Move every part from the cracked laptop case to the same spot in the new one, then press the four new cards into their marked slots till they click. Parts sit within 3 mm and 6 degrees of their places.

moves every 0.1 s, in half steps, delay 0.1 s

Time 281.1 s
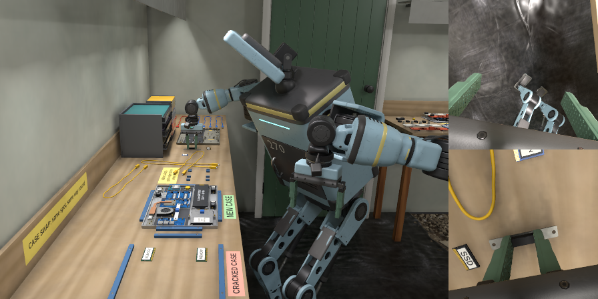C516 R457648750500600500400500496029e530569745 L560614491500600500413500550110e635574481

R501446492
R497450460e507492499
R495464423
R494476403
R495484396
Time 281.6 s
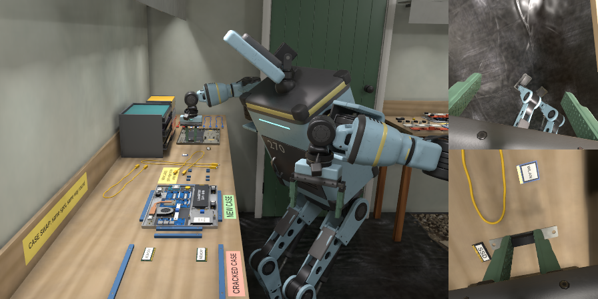C516 R456636742500600500400500497029e532566745 L560614491500600500413500550110e635574481

R497488392e476502500
R497490392e472506501
R497490392e463506500
R499490391e449506496
R500492392e442508494
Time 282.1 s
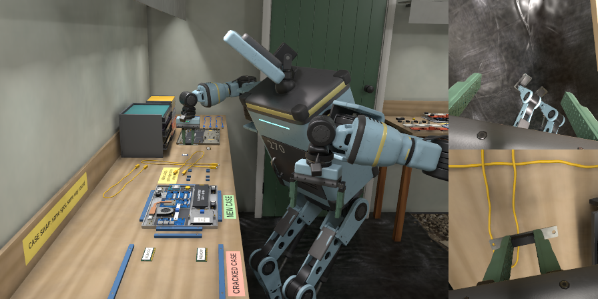C516 R456632713500600501400500497029e525566745 L560614491500600500413500550110e635574480

R503492392e438508492
R503492392e429512487
R504494391e418518481
R504494391e413518475
R507494391e406520464
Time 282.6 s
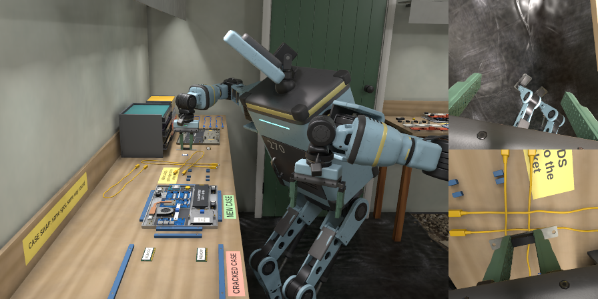C516 R457630683500600501400500496029e506569742 L560614491500600500413500550110e635574480

R510496392e403526457
R510496392
R510498394
R513498392
R513498392
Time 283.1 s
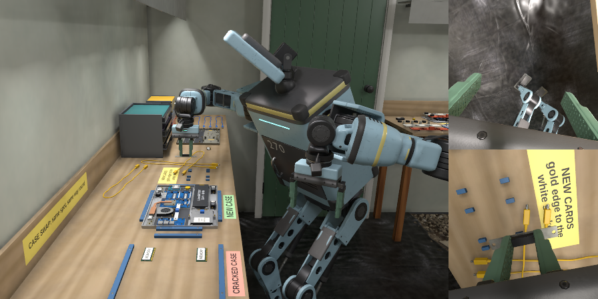C516 R459629653500600501400500496029e479576727 L560614491500600500413500550110e635574480

R514500393e417520405
R516500392
R517500391497500500500
R520502394
R520502394
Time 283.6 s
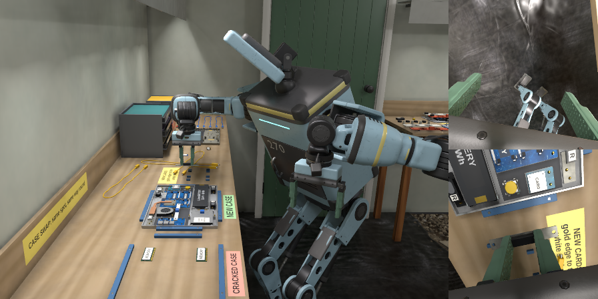C516 R463629624500600501400500496029e457582700 L560614491500600500413500550110e635574480

R520502394500500500500e464508384
R523504394e474504383
R524504395e485506387
R524504395e493506390
R525506394e502504391
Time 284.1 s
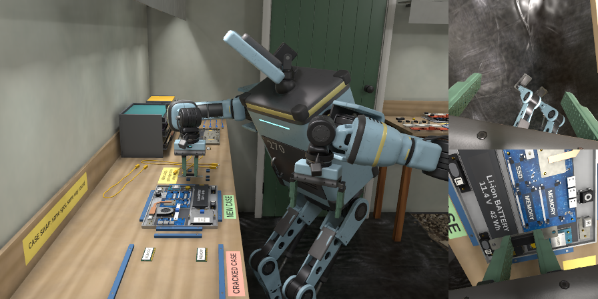C516 R469629595500600501400500497029e448585668 L560614491500600500413500550110e635574480

R527506396
R528506397
R528508400
R528508400
R528510403
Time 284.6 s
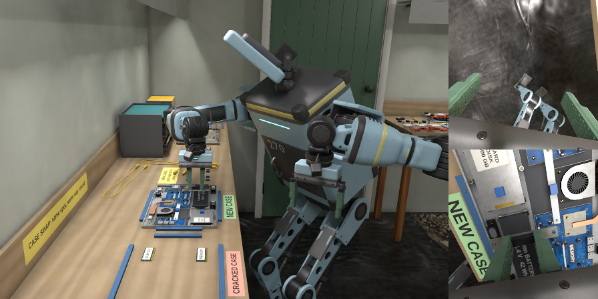C516 R477631566500600501400500497029e452586638 L560614491500600500413500550110e635574480

R523518422
R517526446e524504454
R508526469
R502520487
R502514499
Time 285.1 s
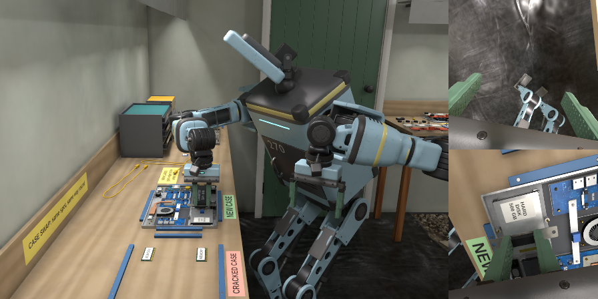C516 R482636548499600501400499497029e459588621 L560614491500600500413500550110e635574480

hold
R498500501
hold
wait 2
R500508500
R500518500
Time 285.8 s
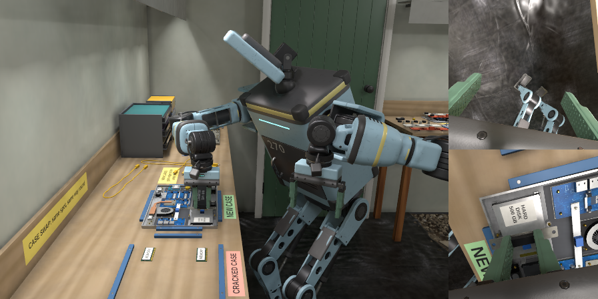C516 R482638547500600500400500496029e459589621 L560614491500600500413500550110e635574480

R500522500
R500518500
R500516500
R500514500
R500512500
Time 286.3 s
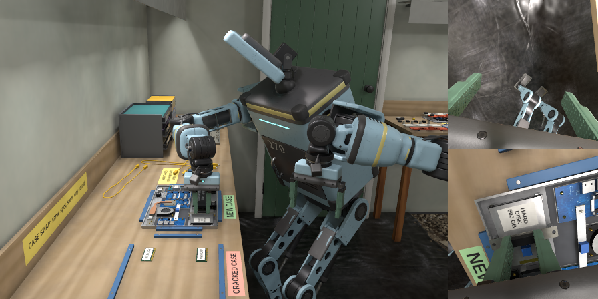C516 R482643547500600501400500496029e460591621 L560614491500600500413500550110e635574480

R500510500
R500506500
hold
hold
R500500500502500499510
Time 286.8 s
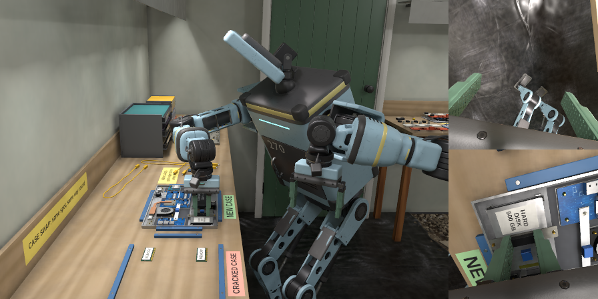C516 R482645547499600500400499497029e460592621 L560614491500600500413500550110e635574480

R500500500502500499509
hold
hold
hold
R500490500
R500476500
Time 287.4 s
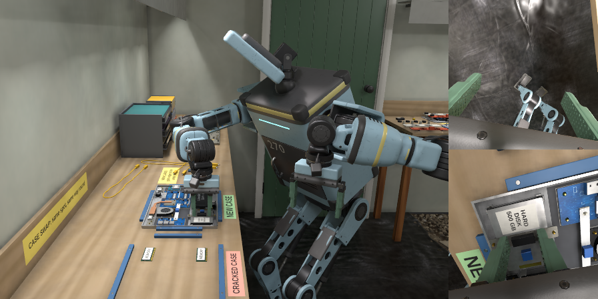C516 R482645547500600501400500496038e460592621 L560614491500600500413500550110e635574480

R498460504
R496452514
R488460547500508500500
R477476580500518500495e463490574
R472486597500522500500e462494591
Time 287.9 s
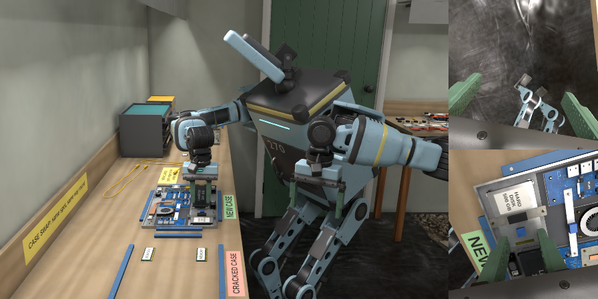C516 R480635555500600501400500501038e457588625 L561614491500600500413500550110e635574481

R474490601500524500500e467498599
R475492603500524500500e474500601
R475492603502522499500e480498603
R475492603502522499500
R478492603502522499500
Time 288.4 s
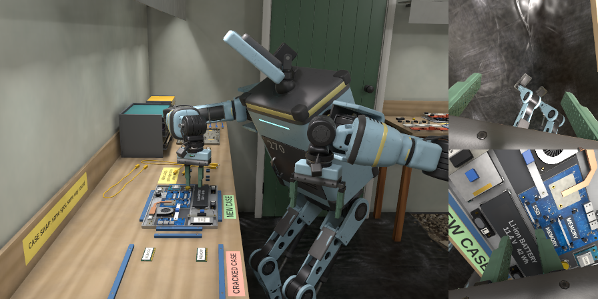C516 R473632583500600500403500522033e449587652 L560614491500600500413500550110e635574481

R480492603502522499500
R480492603500522500500
R480494603500522500500
R480494603502522499500
R483494604503522500500e536476614
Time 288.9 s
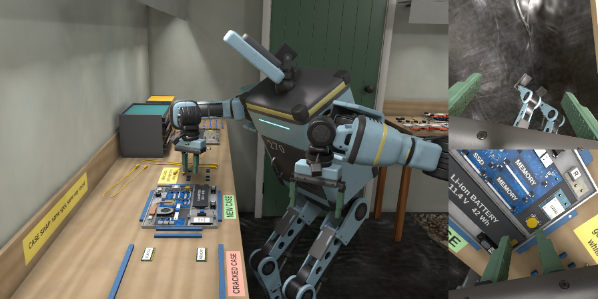C516 R467630611500600500409500543033e451586683 L560614491500600500413500550110e635574481

R485494605501522502500
R486494604500522500500
R487496605502522499500
R489496604502522499500
R489496604500522500500
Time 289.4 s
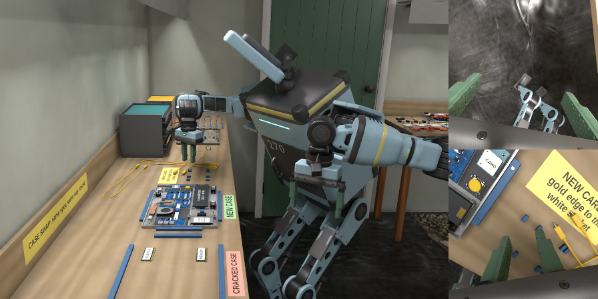C516 R464629640500600500421500561033e465580714 L560614491500600500413500550110e635574481

R492498604501522502500
R493498606501524502500
R493498606500524500500
R494498607500522500500e607476551
R497500605500522500500e606480541
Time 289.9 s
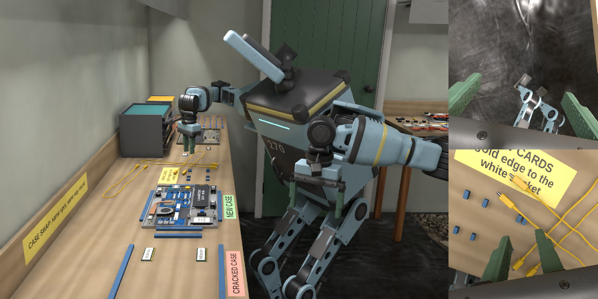C516 R461628669500600500436500577033e493571736 L560614491500600500413500550110e635574481

R497500605500522500500e598478529
R500500608503522500500e591480520
R500500605503522500500
R503504605500522500500
R504502607500522500500
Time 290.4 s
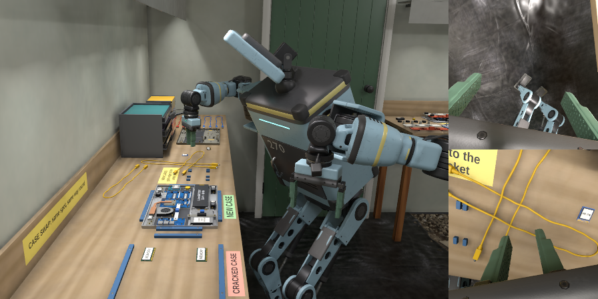C516 R461628698500600500453500588033e520566744 L560614491500600500413500550110e635574481

R504502607500522500500e561494501
R506502605501524502500e551500498
R507504604503524500500e544500499
R510504607502522499500e536500499
R511506606500522500500
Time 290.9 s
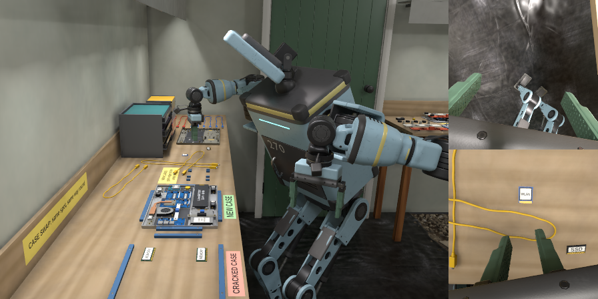C516 R463629727500600500474500596033e536564745 L560614491500600500413500550110e635574481

R511506606500522500500
R512504603501522502500
R514506603501522502500e510508499
R516506605502522499500e501514502
R516508602502522499500
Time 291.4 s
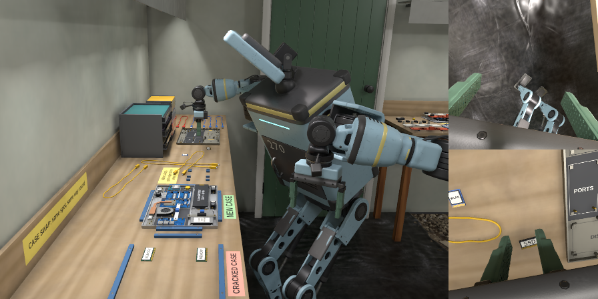C516 R466631756500600499495501600033e542564744 L560614491500600500413500550110e635574481

R515508600501522502500
R515510595501520502500
R514516575500516500500
R510524552502510499500
R504526526503506500500
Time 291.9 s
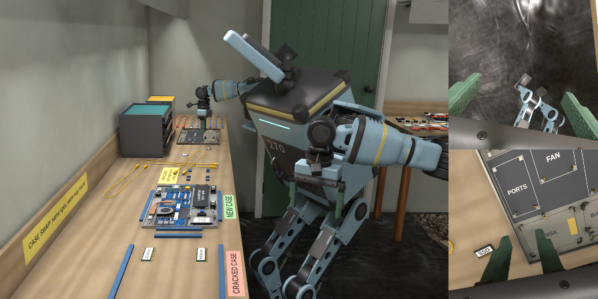C516 R470634780500600499513501599033e538568745 L560614491500600500413500550110e635574481

R499520508
R500510503
R500504500
hold
hold
hold
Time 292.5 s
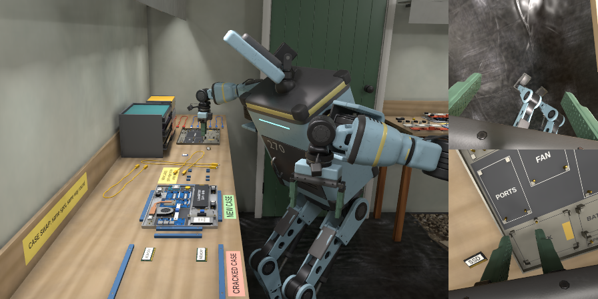C516 R470638782500600500514500599033e537569745 L560614491500600500413500550110e635574481

B502503503
B505510507
B508517513
B510523517
B513528521
B515532523
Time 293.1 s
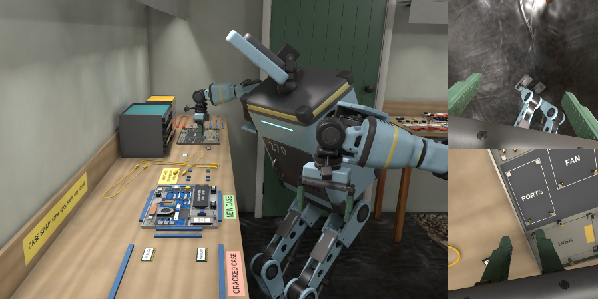C516 R465638771500600500511500599033e533569736 L566614484500600500411500546110e641574475

B515534524
B515534525
B515532524
B513529522
B511525519
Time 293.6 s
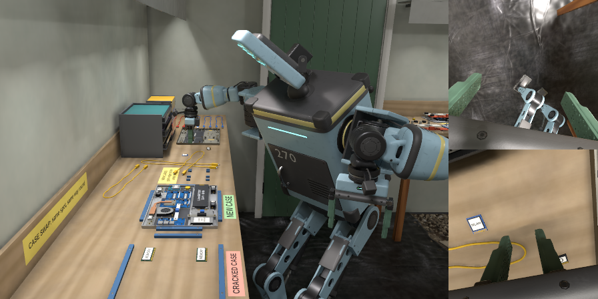C516 R455638740500600500502500600033e526569712 L581614463500600500408500538110e657574462

B509520515
B507514510
B504507505
hold
hold
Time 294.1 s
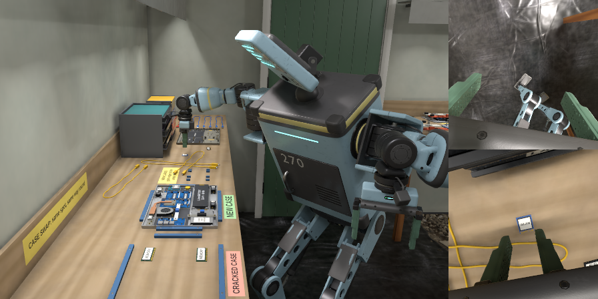C516 R450637723500600500497499600033e522569698 L591614452500600500406500533110e666574455

hold
hold
hold
hold
hold
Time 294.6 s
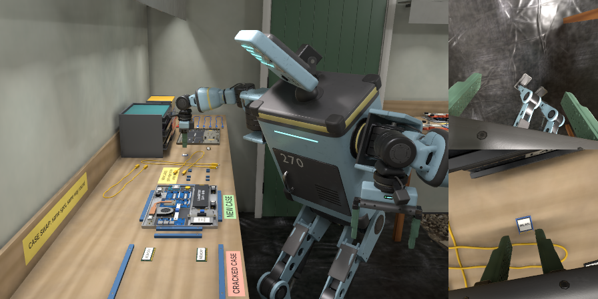C516 R450638723500600500497500600033e522569699 L590614453500600500406500533110e666574455

R501512502
R500526503
R500536503
R500538503
R500530503
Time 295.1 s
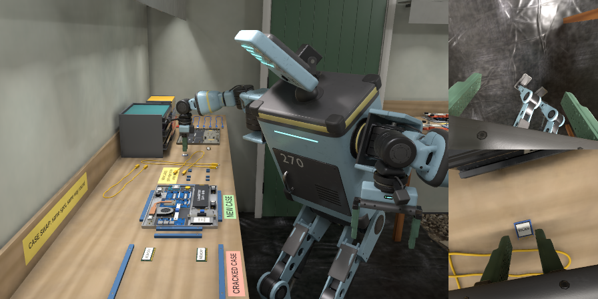C516 R450644724500600500497500600033e522571699 L590614453500600500406500534110e666574455

R498522501
R500518500
R500514500
R500512500
R500512500
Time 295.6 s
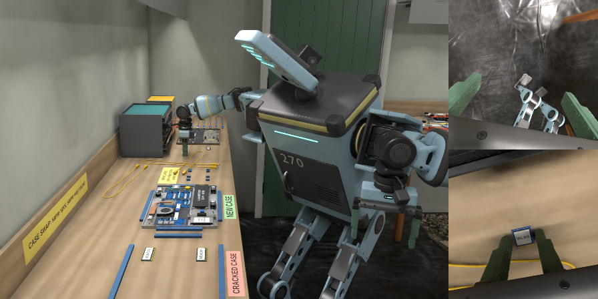C516 R450649724500600500497500600033e520574699 L590614453500600500406500533110e666574455

hold
hold
hold
R500506500
R500504500502500499489
hold
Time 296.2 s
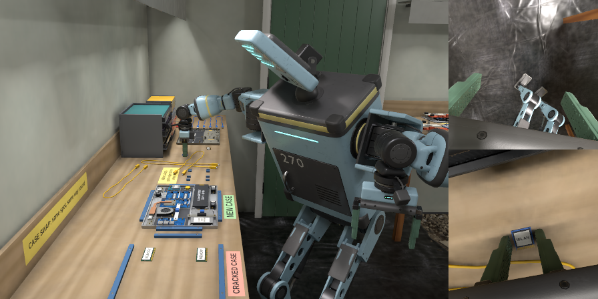C516 R450650724500600500497500600031e520574699 L590614453500600500406500533110e666574455

hold
hold
R500504503500500500500
hold
hold
R501492502
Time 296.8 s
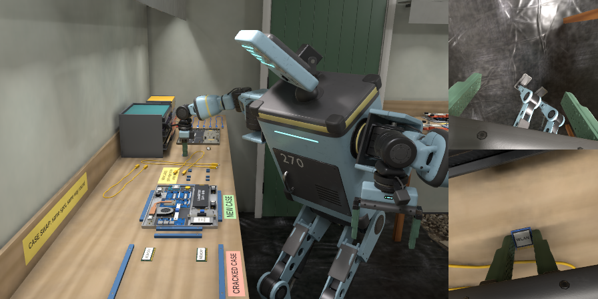C516 R450650724500600499497501600025e520574698 L590614453500600500406500533110e666574455

R500478500
R500458497
R501446489
R501452457
R499466422
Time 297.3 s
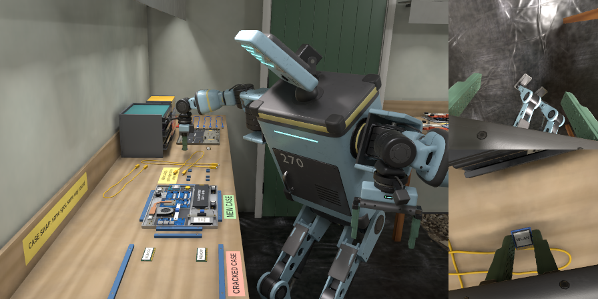C516 R450640722500600500497500600025e522570699 L590614453500600500406500533110e666574455

R501476402e524484500
R503484395e518490500
R500488392
R500488392
R500490392
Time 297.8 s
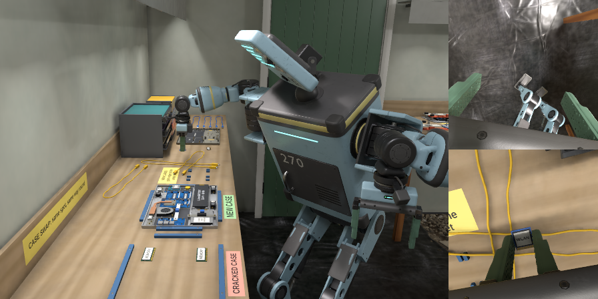C516 R451635695500600501497499600025e527565698 L590614453500600500406500533110e666574455

R500490389e483496499
R502490391e477502498
R500492392e469500498
R500494392e459498495
R499494391e449504493
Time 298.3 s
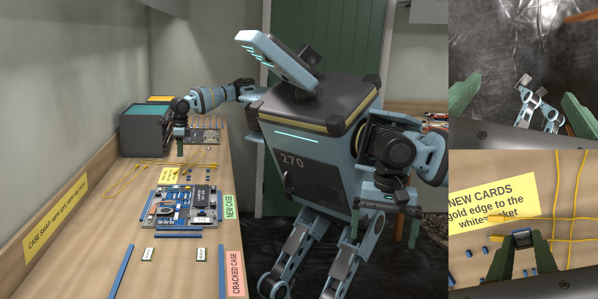C516 R451632665500600501497499600025e521563698 L590614453500600500406500533110e666574455

R500494389e443508491
R502496391e432510485
R502498391e425514480
R502498391e421516475
R500498392e412520465
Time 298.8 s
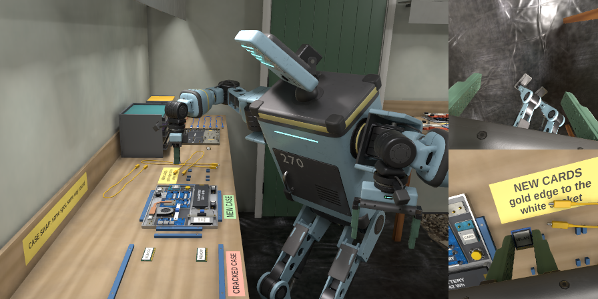C516 R452631635500600501497499600025e503566694 L590614453500600500406500533110e666574455

R500498389e407526456
R500500392
R501502394
R502502391
R502504391
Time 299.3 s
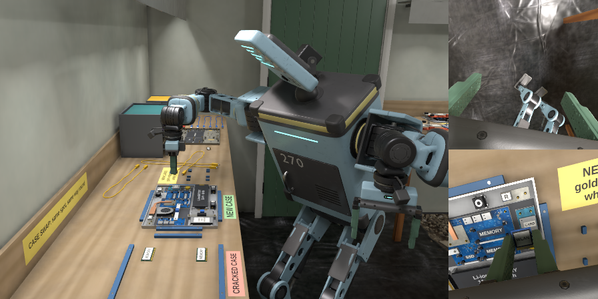C516 R452630605500600501496499600025e478572680 L590614453500600500406500533110e666574455

R501504394
R503504392
R502506391e438522403
R500506392e448520402
R500506392e457522397
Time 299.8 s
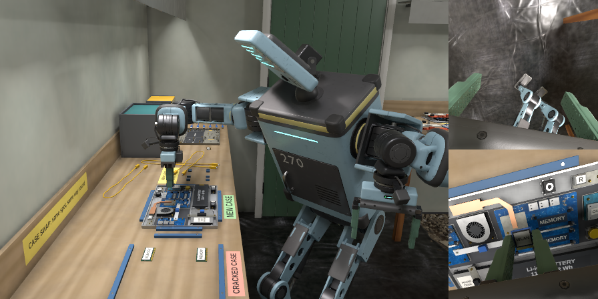C516 R453632576500600501497499600025e458581655 L590614453500600500406500533110e666574455

R501510394e466520395
R501510394
R502510401
R502518419
R500526442
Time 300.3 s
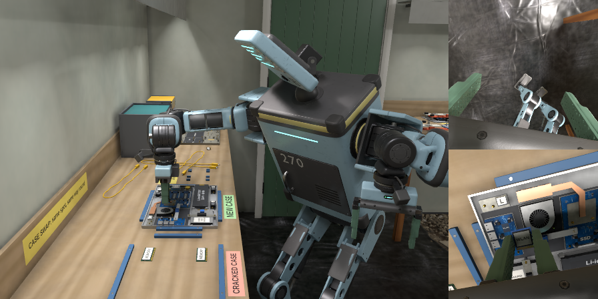C516 R453635547500600502496498600025e449586625 L590614453500600500406500533110e666574455

R500526469
R499522490497500500500
R499512498
hold
R500500500
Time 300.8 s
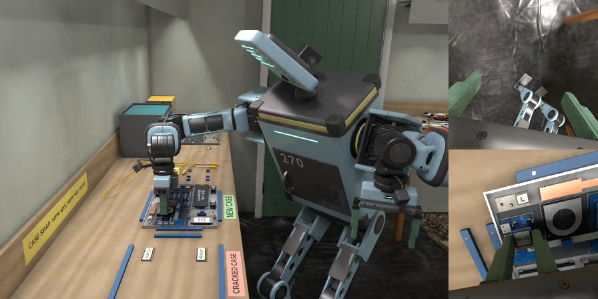C516 R453640541500600500496500600025e449590618 L590614453500600500406500533110e666574455

hold
R501502502
R501510502
R501518504
R500520503
R501518502
R500514500
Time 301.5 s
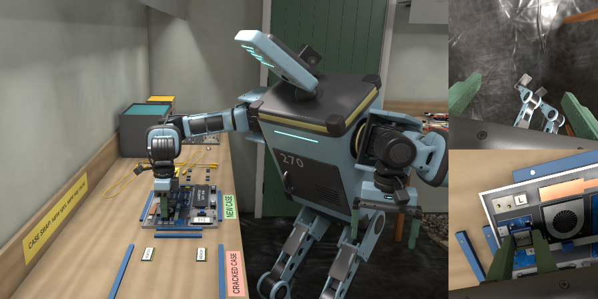C516 R453643542500600500497500600025e449591619 L590614453500600500406500533110e666574455

R500512500
hold
hold
hold
R500500500501500502510
